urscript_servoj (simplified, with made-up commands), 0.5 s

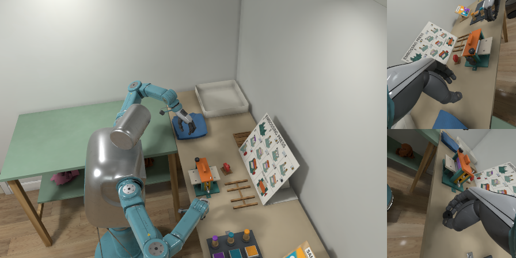R joints 104 82 -96 130 95 -49 -16, 427 -250 43, 0 0 -100, 49 87 -1, 19, tips 15 29 124, 24 64 125, 6 63 125. L joints 124 75 -87 131 96 -67 19, 446 231 179, 0 0 -100, -77 64 0, 35, tips 15 -22 125, 24 -72 125, 6 -72 125. Torso joints 174. Base. Camera 218 -1194 1423, 14 75 -65, 98 -21 -3
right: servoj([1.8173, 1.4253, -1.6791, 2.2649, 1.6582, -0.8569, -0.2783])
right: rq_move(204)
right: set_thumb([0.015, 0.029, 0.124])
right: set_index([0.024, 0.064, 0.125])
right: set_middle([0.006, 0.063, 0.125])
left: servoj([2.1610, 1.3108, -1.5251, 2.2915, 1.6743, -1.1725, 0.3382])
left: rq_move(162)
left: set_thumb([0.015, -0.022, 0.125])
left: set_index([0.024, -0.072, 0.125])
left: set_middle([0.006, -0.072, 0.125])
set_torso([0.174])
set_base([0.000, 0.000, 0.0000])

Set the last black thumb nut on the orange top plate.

right: servoj([1.9506, 1.0900, -1.6164, 2.0819, 1.8633, -0.9860, -0.3505])
right: rq_move(244)
right: set_thumb([0.016, 0.042, 0.121])
right: set_index([0.023, 0.057, 0.124])
right: set_middle([0.006, 0.057, 0.123])
left: servoj([2.1591, 1.3107, -1.5266, 2.2910, 1.6726, -1.1709, 0.3376])
left: set_thumb([0.016, -0.021, 0.125])
left: set_middle([0.006, -0.071, 0.125])
set_base([0.000, 0.000, 0.0001])
